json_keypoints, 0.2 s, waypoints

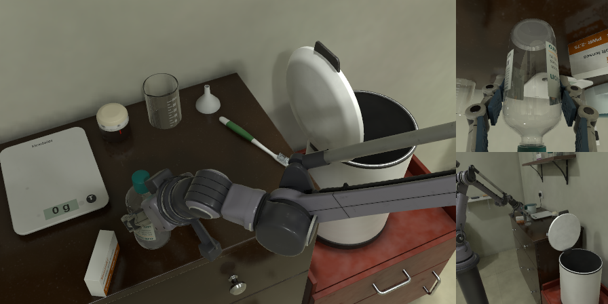R 505 385 508, 60 24 -76, -36 93 1, 59. Camera 13 454 1187, 61 -26 -75, -41 -91 -1
{"arm": {"points": [432.7, 356.1, 599.1, 519.0, 347.8, 507.2, 490.3, 421.9, 507.8]}}

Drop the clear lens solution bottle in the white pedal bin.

{"arm": {"points": [432.8, 356.2, 620.2, 517.3, 352.1, 528.2, 492.0, 417.6, 528.8]}}
